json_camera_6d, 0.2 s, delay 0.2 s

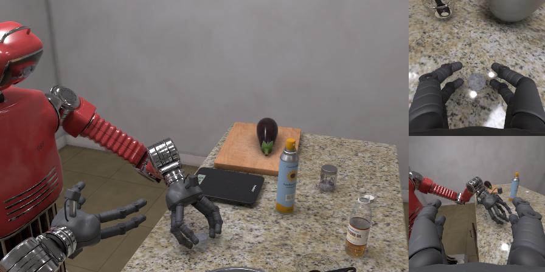R -199 140 933, 37 -31 87, 93 21 -32, 126, tips 18 -74 147, 18 74 147, -18 74 147, -18 -74 147. L -3 249 1108, 45 85 -28, -80 24 -54, 53, tips 18 34 147, 18 -35 147, -18 -35 147, -18 35 147. Camera 1633, 1 -91 -41
{"right": {"position": [-0.199, 0.140, 0.933], "rotation": [0.080, -0.926, -0.368, 0.926, 0.206, -0.318], "gripper": 0.126, "thumb": [0.018, -0.074, 0.147], "index": [0.018, 0.074, 0.147], "middle": [-0.018, 0.074, 0.147], "ring": [-0.018, -0.074, 0.147]}, "left": {"position": [-0.003, 0.249, 1.108], "rotation": [0.396, -0.467, -0.791, -0.803, 0.243, -0.545], "gripper": 0.053, "thumb": [0.018, 0.034, 0.147], "index": [0.018, -0.035, 0.147], "middle": [-0.018, -0.035, 0.147], "ring": [-0.018, 0.035, 0.147]}}

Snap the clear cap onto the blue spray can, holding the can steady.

{"right": {"position": [-0.199, 0.140, 0.933], "rotation": [0.080, -0.927, -0.368, 0.926, 0.206, -0.318], "gripper": 0.126, "thumb": [0.018, -0.074, 0.147], "index": [0.018, 0.074, 0.147], "middle": [-0.018, 0.074, 0.147], "ring": [-0.018, -0.074, 0.147]}, "left": {"position": [-0.004, 0.253, 1.109], "rotation": [0.395, -0.468, -0.791, -0.803, 0.243, -0.545], "gripper": 0.037, "thumb": [0.018, 0.026, 0.147], "index": [0.018, -0.026, 0.147], "middle": [-0.018, -0.026, 0.147], "ring": [-0.018, 0.026, 0.147]}}
